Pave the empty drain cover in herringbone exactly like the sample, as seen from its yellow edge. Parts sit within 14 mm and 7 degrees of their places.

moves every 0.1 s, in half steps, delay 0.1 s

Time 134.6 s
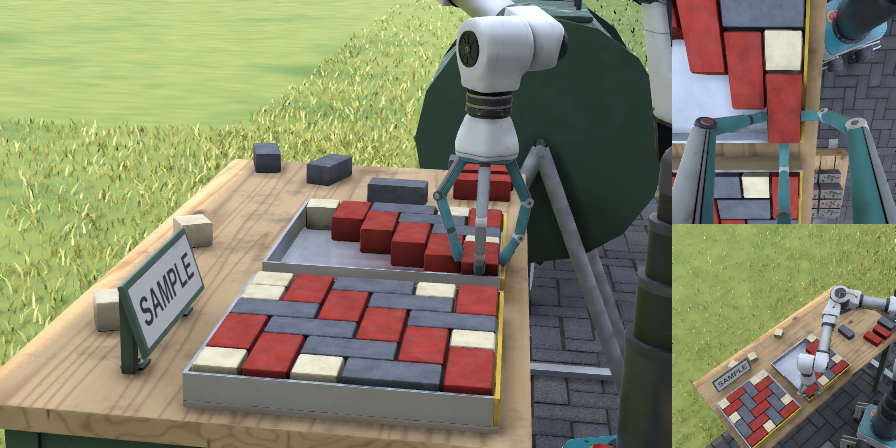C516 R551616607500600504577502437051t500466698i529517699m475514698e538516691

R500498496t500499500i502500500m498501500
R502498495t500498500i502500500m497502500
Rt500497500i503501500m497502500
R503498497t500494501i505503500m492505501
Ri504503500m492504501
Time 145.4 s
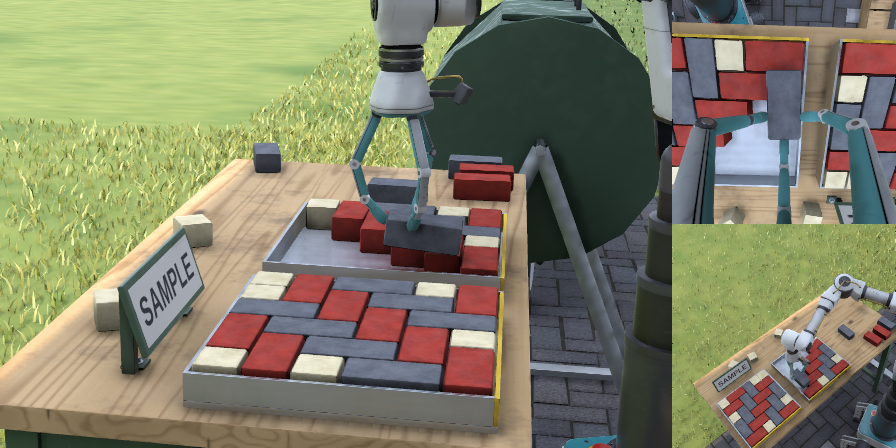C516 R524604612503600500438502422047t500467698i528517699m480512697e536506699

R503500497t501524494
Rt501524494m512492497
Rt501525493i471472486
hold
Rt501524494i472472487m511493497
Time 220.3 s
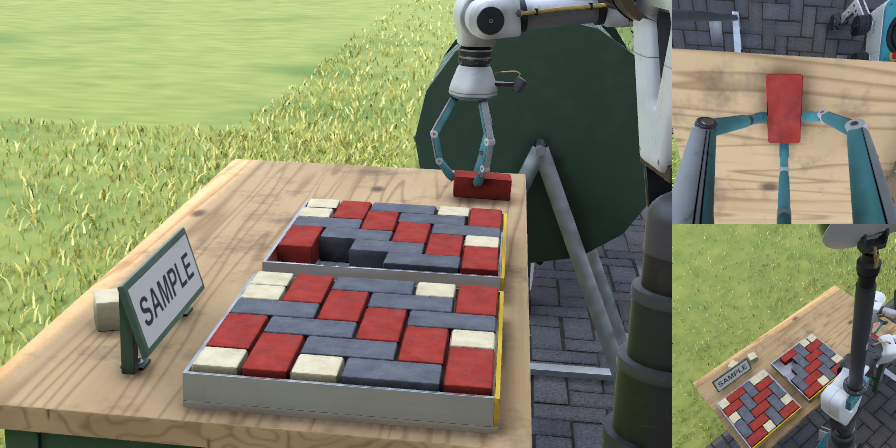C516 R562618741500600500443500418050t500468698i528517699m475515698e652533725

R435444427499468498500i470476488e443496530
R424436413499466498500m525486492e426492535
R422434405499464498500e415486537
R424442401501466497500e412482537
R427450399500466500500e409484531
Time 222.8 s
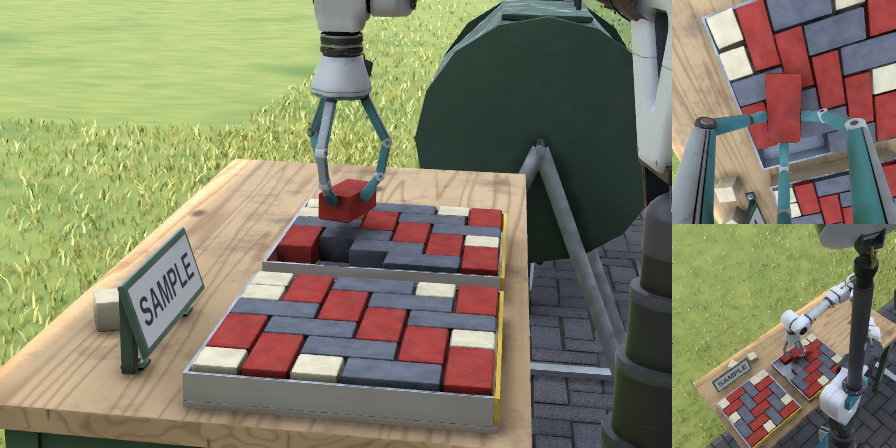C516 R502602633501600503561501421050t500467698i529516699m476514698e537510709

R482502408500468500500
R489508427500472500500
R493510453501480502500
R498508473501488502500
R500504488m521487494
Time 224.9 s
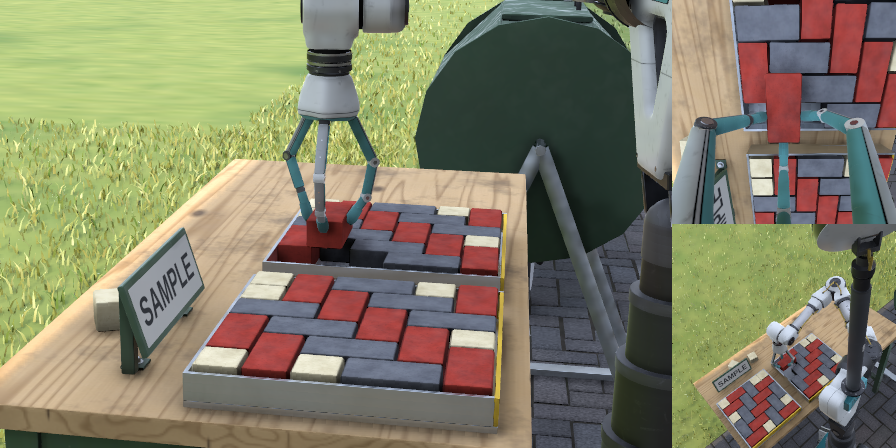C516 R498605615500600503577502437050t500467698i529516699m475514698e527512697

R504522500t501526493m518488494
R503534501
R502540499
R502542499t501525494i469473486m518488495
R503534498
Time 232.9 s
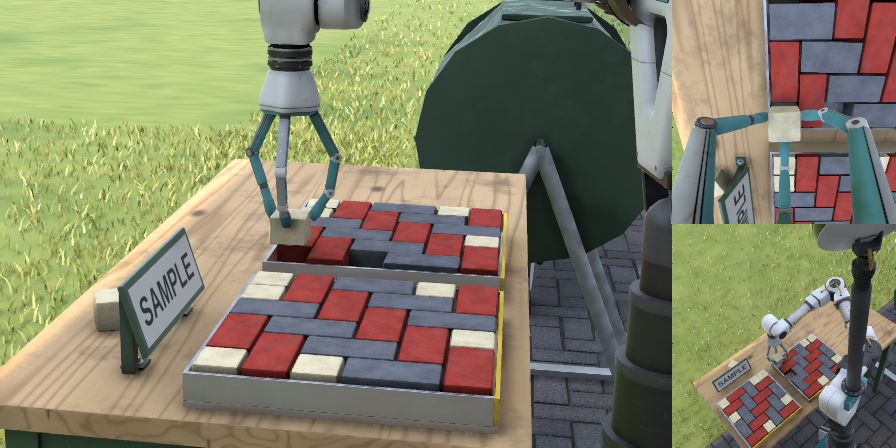C516 R485604618500600500578500437050t500468698i530516699m476515698e527513697

R503526501
R502536499t501524494i468477488m524484491e500518504
R502542499e499520503
R502538499e498518501
R503528498e499512498
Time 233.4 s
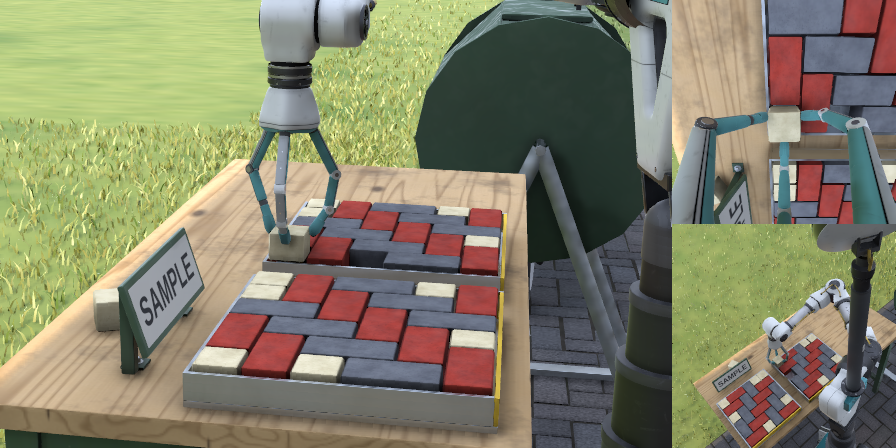C516 R485612618500600499578499437050t500468698i530516699m476515698e526517697

R503518498t501519496i476482492m518488494
R502508496t500506499i492494498m506496498
R503506498t500499500i501500500m499500500
R501500495t500499500i501501500m499501500
R500498493t500499500i501501500m499501500
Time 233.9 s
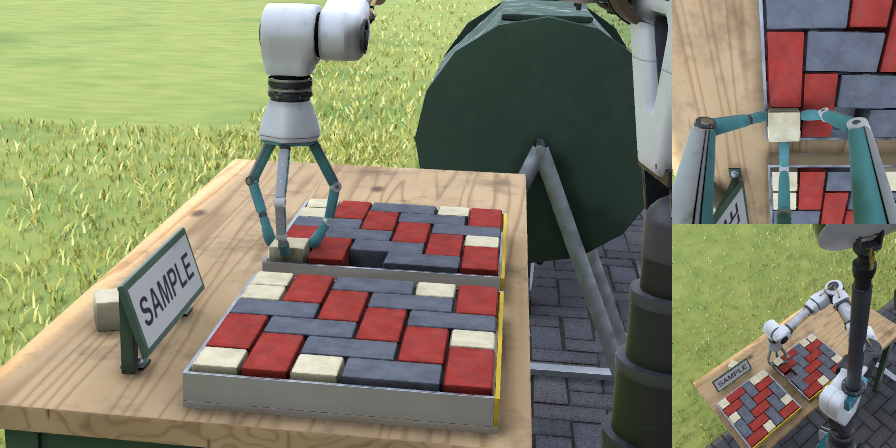C516 R485615618500600499578499437054t500465699i531517699m474515698e526517696

Rt500499500i502501501m498501500
R501498495t500495500i505504500m494504500
Rt500495501i506505501m492505501
Rt500496501i507506501m493504501
hold
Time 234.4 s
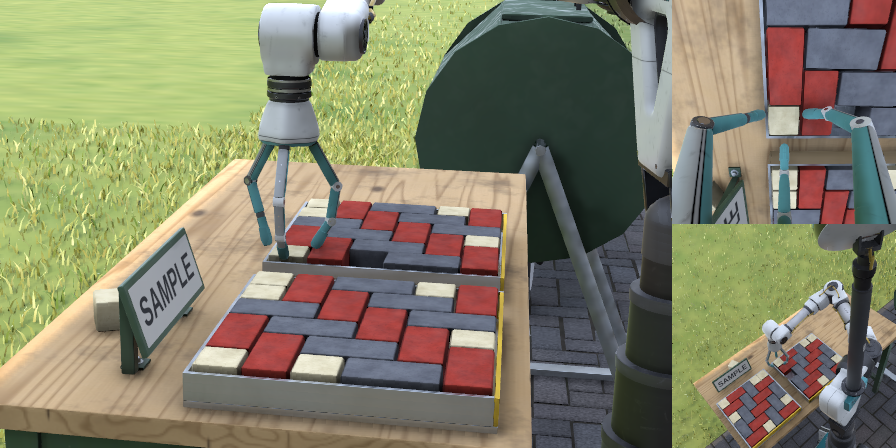C516 R485614617500600499578499437067t500460700i535520699m466520699e526517696

Rt500501500i503503501m500499500
R500492496500498500500m501499500
R491482489500496500500i501502501
R473466474501492502500i500501500
R453450461501488502500i497498500
R435434446501484502500i497497499
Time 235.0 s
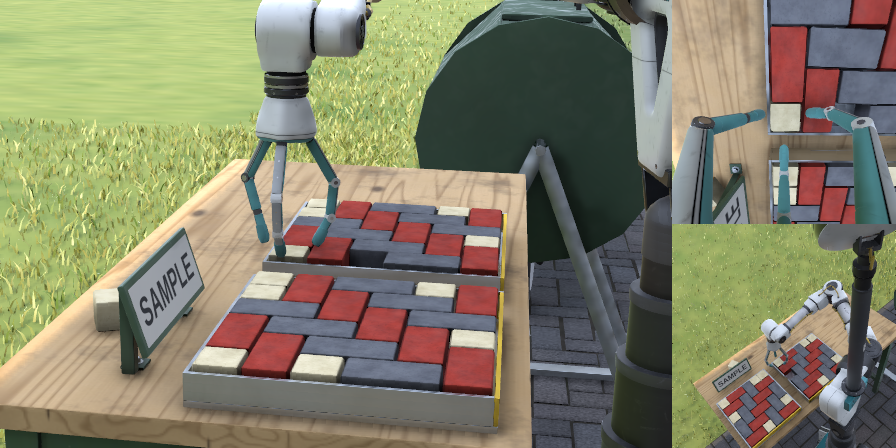C516 R483611615500600500579500439069t500461700i537523700m466520699e523516692

R424424436500482500500
R419428432500482500500i499499500
R418438430500482500500e464480417
R417456431501482502500e465488411
R416470431501482502500i499500500e468494405
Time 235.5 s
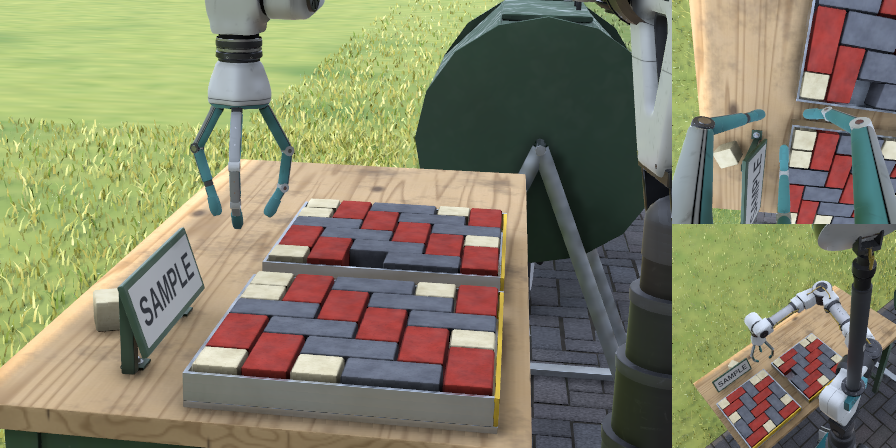C516 R466598602501600500587499450066t500461700i535520700m466520699e515511675

R416482431501482502500
R418490430499482503500
R419502432501482502500
R415506432499482503500
R419520435501484502500
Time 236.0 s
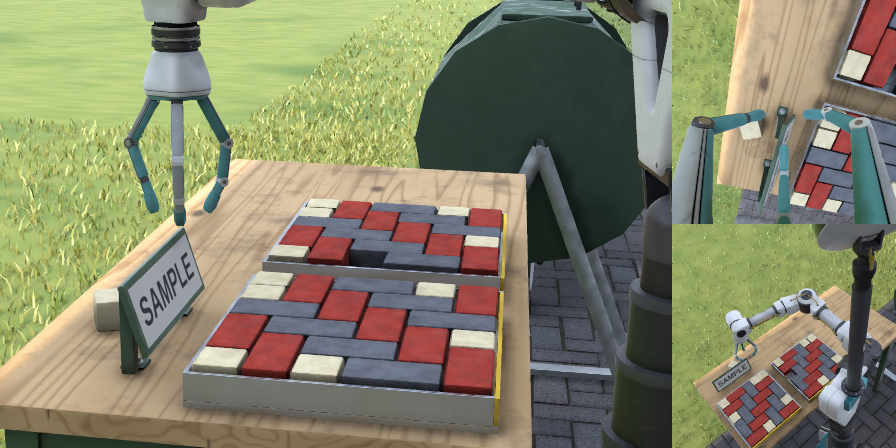C516 R448595587501600500593499462066t500461700i534520700m466520699e510513651

R426536439499484503500
R441558449501484502500
R453568461499486503500
R471564475501490502500
R485552486
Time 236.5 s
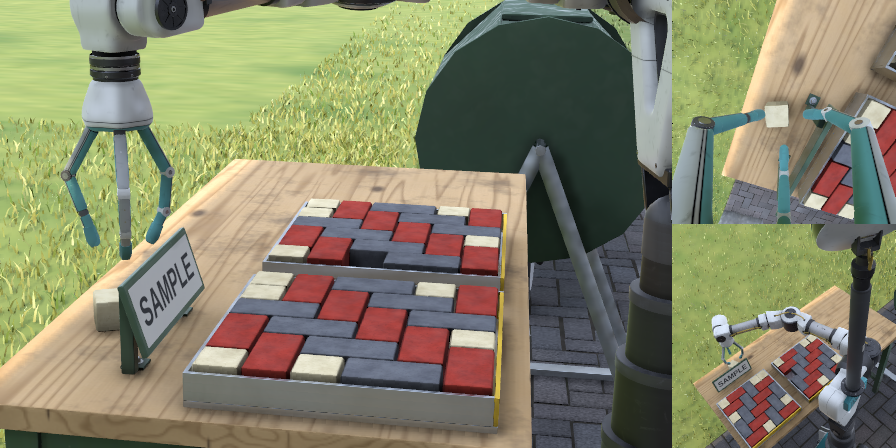C516 R434606576501600500596499473066t500461700i534520700m466520699e510524625

R495534496e507522473
R499520498e502512492
R503508501499500503500e497504502
hold
hold
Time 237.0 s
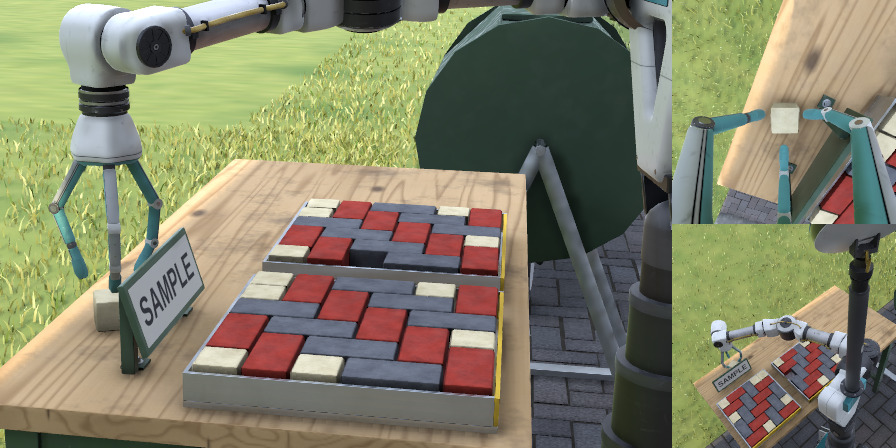C516 R432612575500600500597500475066t500461700i534520700m466520699e510527623

hold
hold
hold
hold
hold
R506496499
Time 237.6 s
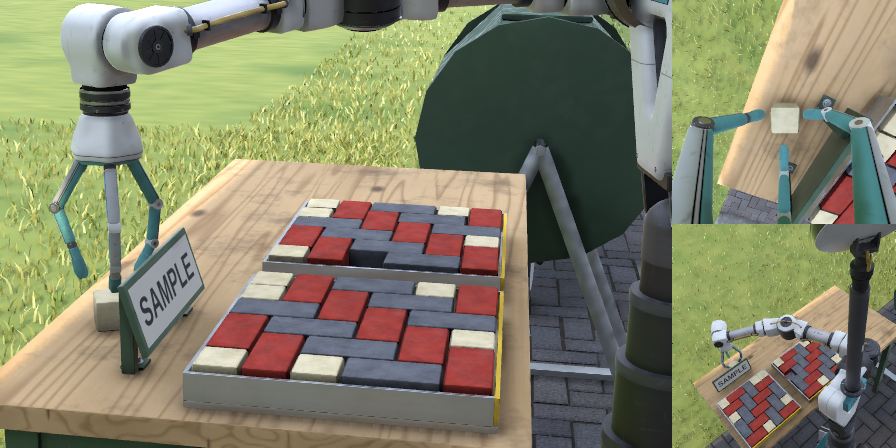C516 R432612575500600500597500475066t500461700i534520700m466520699e510527623

hold
hold
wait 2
R504506502
R505514504
R505528504
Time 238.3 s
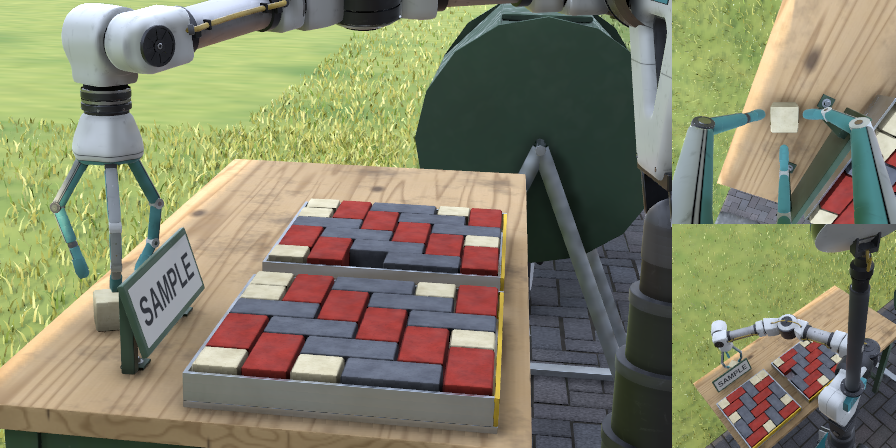C516 R432612575500600500597500475066t500461700i534520700m466520699e510527624

R505534501500502500500
R504532500
R506524499t500503500i498498500m502499500
R504514500t500509500i493495500m507496500
R504508500t500512500i490494500m510494500
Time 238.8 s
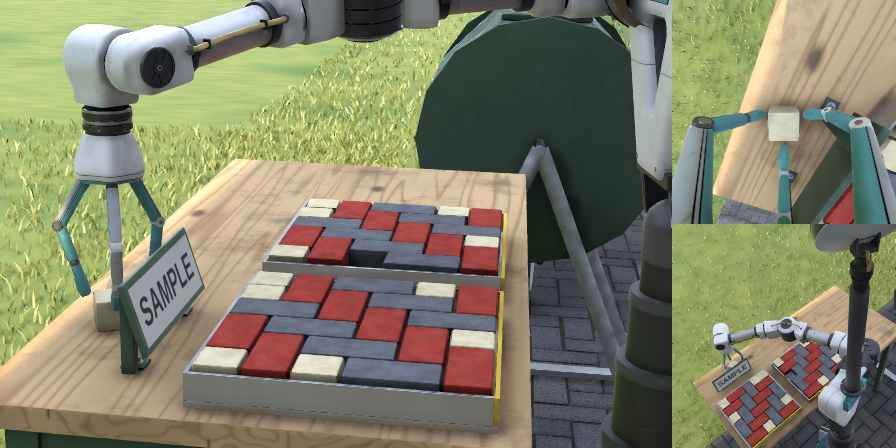C516 R432619576500600500597500474063t500462700i533519700m467519699e511531623

Rt500502499i497498499m503498499
Rt500510497i486490496m512493497
Rt500520494i474482491m525486492
Rt500525493i469479489m530483490
hold
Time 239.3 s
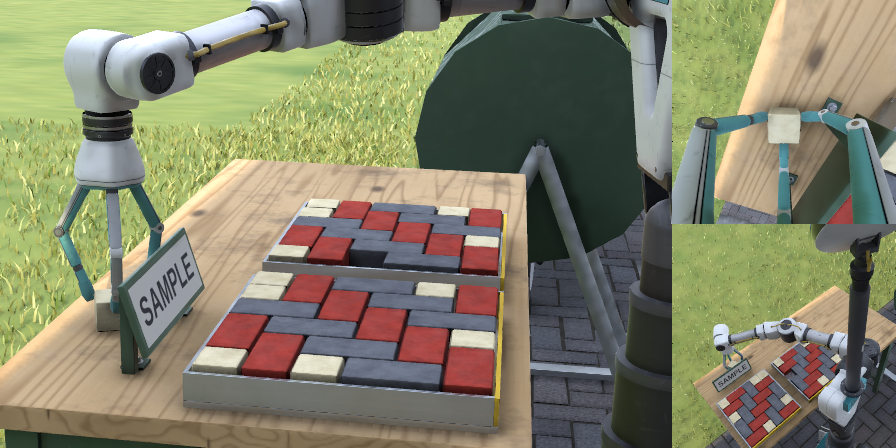C516 R432620576500600500597500474052t500468699i528518699m473515699e511531623

Ri470479489m528485490
hold
hold
R504494500
R504492500
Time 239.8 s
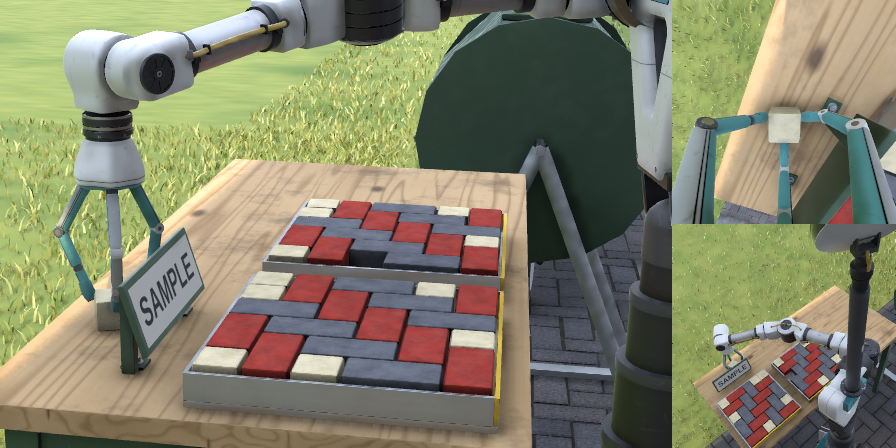C516 R432620576500600500597500474051t500468698i528518699m475515698e511531623

R504488500i470477489
R504482500
R504470500
R504460500
R504442500
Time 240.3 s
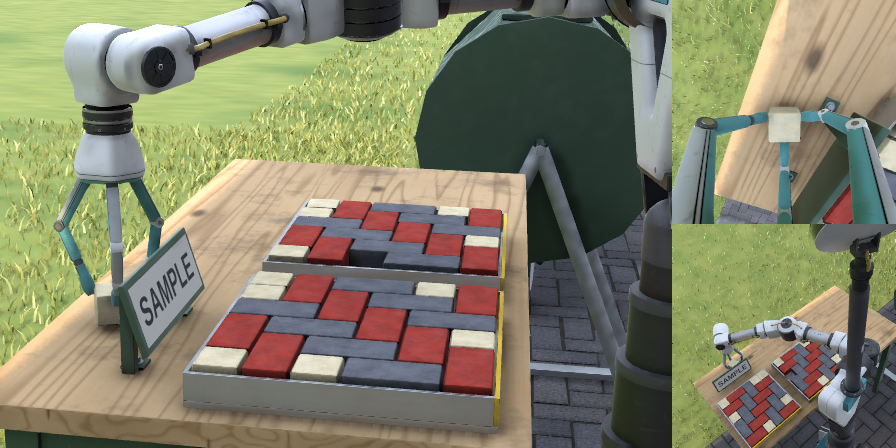C516 R432616576500600500597500474050t500468698i529517699m475515698e510529624

R504426500
R505408497i470477488m526485491e498452501
R506398499e499444498
R504398500
R508408502
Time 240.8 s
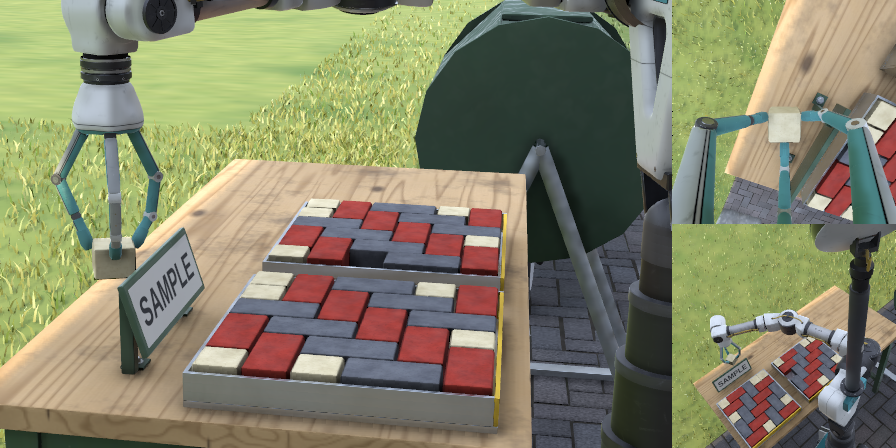C516 R432599576500600500597500474050t500468698i529517699m475515698e510519627

R521424508500504500500i470476488m525485491
R543438516502508499500
R571454529500512500500e497458607
R596468543500514500500e504462635
R614482553500516500500e511466643
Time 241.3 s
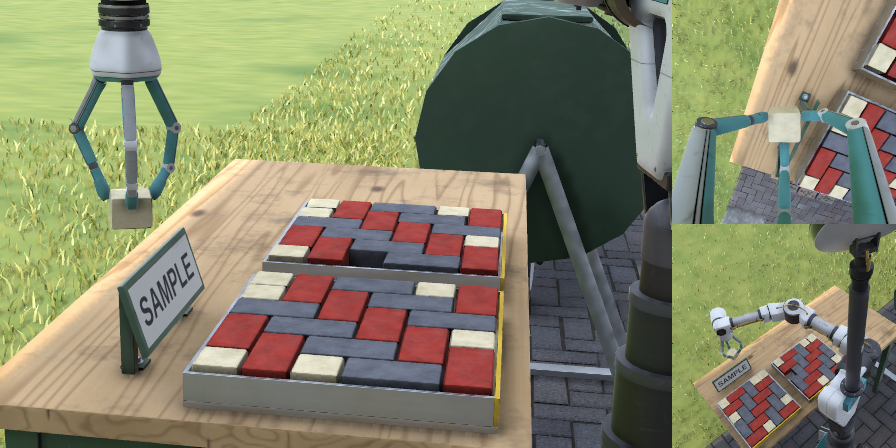C516 R442587580499600500595501468050t500468698i529517699m475515698e510510644

R622490555499516498500e518472631
R624496554501516497500e524476621
R624498554501516497500e528484609
R624500554501516497500
R622496555499518498500e537488599
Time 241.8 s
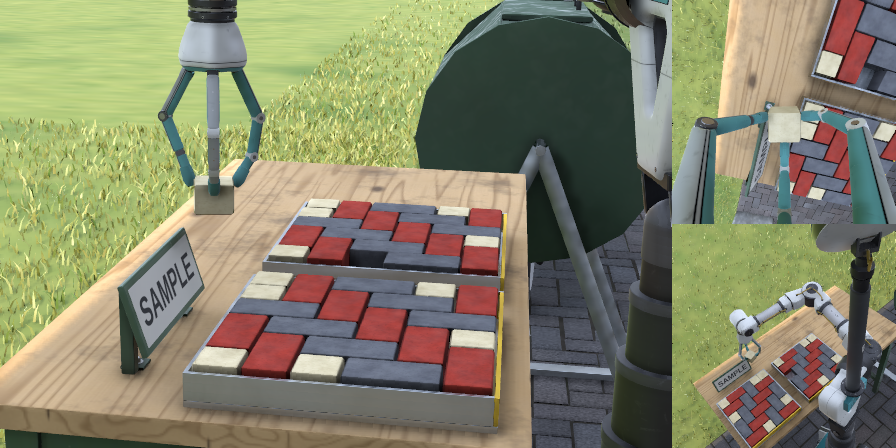C516 R467586592499600500590501457050t500468698i529517699m475515698e515504671

R623496552499516498500i470475488m524485492e540488593
R623496552501516497500e543486586
R621500553501516497500e544494585
R621506553501516497500e545498578
R615524552502516499500e545508578
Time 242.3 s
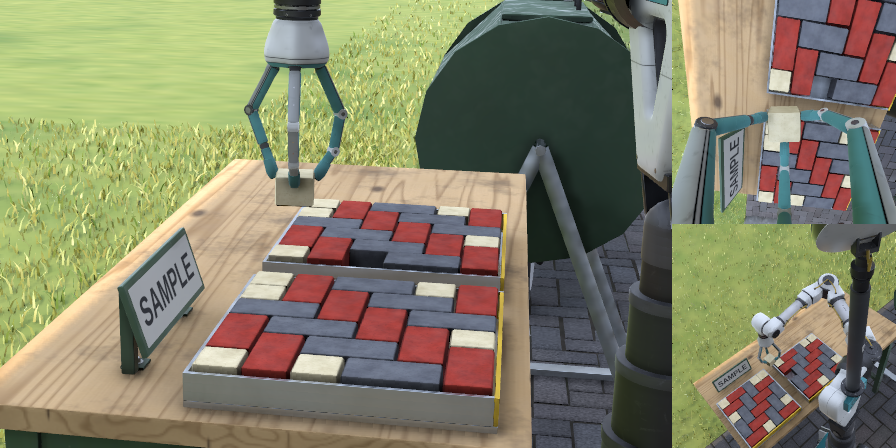C516 R492586604499600500584500446050t500467698i530516699m476515698e524502690

R611546548502516499500m522485492e538520563
R589564540501516497500
R570570530501514497500
R546566519
R528554509
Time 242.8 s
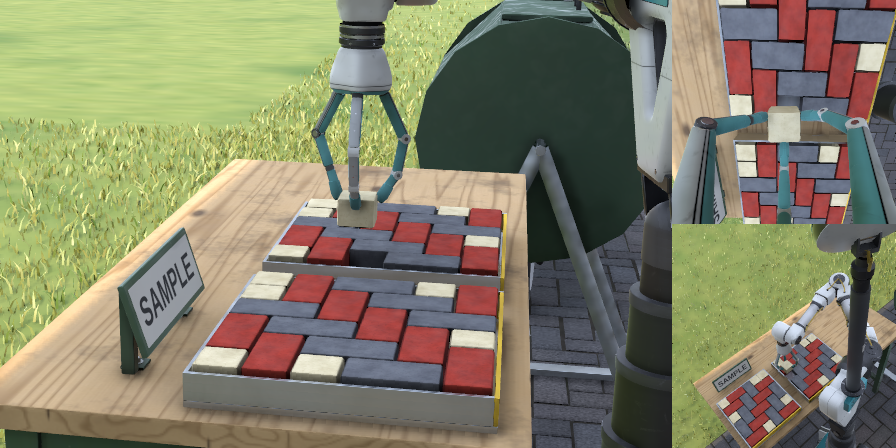C516 R511599613500600500578500438050t500467698i530516699m476515698e530508700

R514534503500502500500
R506518499
hold
Rt501524493i469476487m521485492
hold
